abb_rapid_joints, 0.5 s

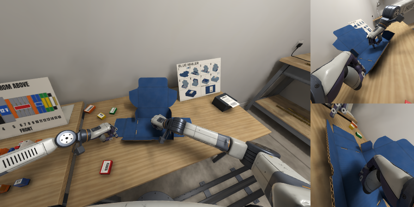R joints 41 34 -70 107 26 -43 24, 510 3 16, 24 14 -96, 61 75 26, 0, tips 21 44 80, 17 47 124, 6 43 74, -10 40 66, -23 38 60. L joints 8 78 -41 119 111 -16 -37, 418 225 62, 8 -43 -90, -74 58 -34, 0, tips 21 -44 80, 17 -48 124, 6 -43 75, -10 -40 66, -22 -39 59. Torso joints 681. Base. Head 0 45. Camera 131 0 615, 71 0 -71, 0 -100 0
T_ROB_R: MoveAbsJ [40.8,33.8,-70.2,107.2,25.5,-43.2,24.0], vmax, fine, tool0;
T_ROB_R: g_MoveTo 0.0;
T_ROB_R: Set_thumb [20.9,43.9,80.3];
T_ROB_R: Set_index [17.4,46.8,123.9];
T_ROB_R: Set_middle [5.9,43.4,74.1];
T_ROB_R: Set_ring [-10.0,40.3,66.4];
T_ROB_R: Set_little [-22.6,38.5,60.1];
T_ROB_L: MoveAbsJ [7.9,77.9,-40.6,119.3,111.1,-15.9,-36.7], vmax, fine, tool0;
T_ROB_L: g_MoveTo 0.0;
T_ROB_L: Set_thumb [21.1,-44.3,80.4];
T_ROB_L: Set_index [17.2,-47.6,124.4];
T_ROB_L: Set_middle [6.0,-43.4,74.7];
T_ROB_L: Set_ring [-9.7,-40.2,66.4];
T_ROB_L: Set_little [-22.0,-38.7,59.4];
Set_torso [681.0];
Set_base [0.0,0.0,0.0];
Set_head [-0.1,45.0];

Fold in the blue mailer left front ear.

T_ROB_R: MoveAbsJ [40.6,33.7,-70.7,106.6,25.7,-43.1,23.8], vmax, fine, tool0;
T_ROB_R: Set_thumb [20.8,44.0,80.2];
T_ROB_R: Set_index [19.5,37.2,119.9];
T_ROB_R: Set_ring [-10.0,40.3,66.3];
T_ROB_R: Set_little [-22.4,38.5,60.3];
T_ROB_L: MoveAbsJ [16.1,69.5,-46.7,115.4,109.2,-20.7,-36.7], vmax, fine, tool0;
T_ROB_L: Set_thumb [20.7,-43.8,80.6];
T_ROB_L: Set_index [17.1,-47.3,124.7];
T_ROB_L: Set_ring [-9.5,-40.4,66.9];
Set_torso [680.1];
Set_base [0.0,0.1,0.0];
